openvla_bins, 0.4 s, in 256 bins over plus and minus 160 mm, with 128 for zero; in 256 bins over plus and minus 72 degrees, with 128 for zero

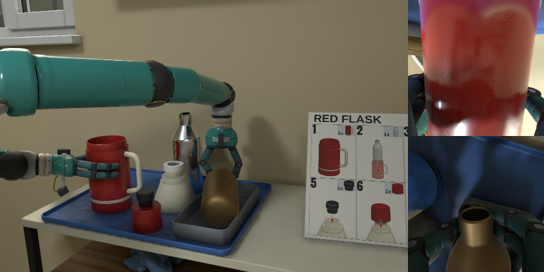R 50 116 1089, 1 97 24, 100 1 -7, 34, tips 0 -26 145, 12 25 146, -12 26 146. L -258 76 1029, 91 2 42, -41 -21 89, 104, tips 0 61 146, 12 -61 147, -12 -60 147. Base. Camera 431, -3 -97 -23

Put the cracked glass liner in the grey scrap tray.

139 129 114 128 141 131 38 128 128 128 128 128 128 128 128 128 128 128 128 128 128 128 179 128 128 128 128 128 128 128 128 128 128 128 128
